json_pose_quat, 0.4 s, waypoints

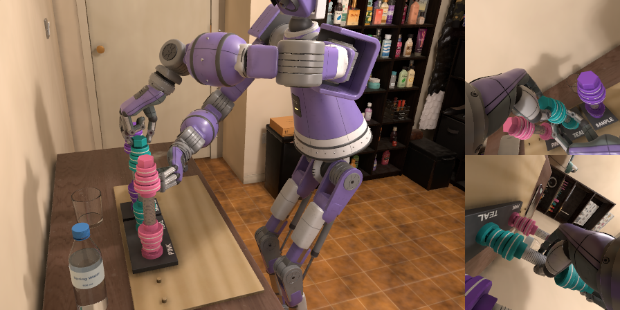R 571 194 159, 95 26 -15, -26 97 0, 26, tips 15 25 125, 21 65 126, 4 66 125, -12 67 121. L 578 194 289, -1 1 -100, -100 -4 1, 15, tips 15 -26 124, 15 -68 125, 7 -43 68, -10 -41 60. Base. Camera 666 1133 677, -30 -85 -42, -95 32 3
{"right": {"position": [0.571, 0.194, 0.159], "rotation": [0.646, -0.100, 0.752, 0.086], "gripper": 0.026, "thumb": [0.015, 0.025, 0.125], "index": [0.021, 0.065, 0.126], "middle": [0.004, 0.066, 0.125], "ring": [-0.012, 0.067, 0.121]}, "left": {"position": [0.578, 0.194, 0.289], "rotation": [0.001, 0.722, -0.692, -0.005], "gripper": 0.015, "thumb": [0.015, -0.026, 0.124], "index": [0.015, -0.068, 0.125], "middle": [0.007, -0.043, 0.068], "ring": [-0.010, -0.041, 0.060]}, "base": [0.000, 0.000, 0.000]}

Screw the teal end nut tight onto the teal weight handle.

{"right": {"position": [0.571, 0.193, 0.159], "rotation": [0.645, -0.102, 0.752, 0.089], "gripper": 0.021, "thumb": [0.015, 0.028, 0.124], "index": [0.021, 0.063, 0.125]}, "left": {"position": [0.579, 0.195, 0.290], "rotation": [0.001, 0.429, -0.904, -0.001], "gripper": 0.001, "thumb": [0.016, -0.041, 0.120], "index": [0.017, -0.051, 0.121], "middle": [0.007, -0.043, 0.064], "ring": [-0.010, -0.042, 0.057]}}
